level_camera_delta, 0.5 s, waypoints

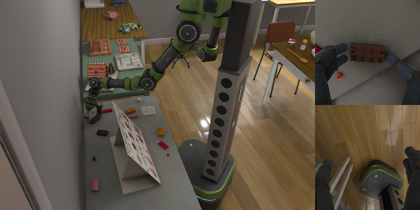R 208 1097 2069, -3 100 2, 100 2 8, 126, tips 0 -75 146, 12 74 147, -12 74 147. L -406 1076 1328, 1 100 0, -53 0 -85, 72, tips 0 45 145, 12 -44 146, -12 -44 146. Base. Camera 1843, 0 59 81, 100 0 0

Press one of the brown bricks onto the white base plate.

R500500500 L500506500500500500491t500496494i500505493m500505493 B500500500
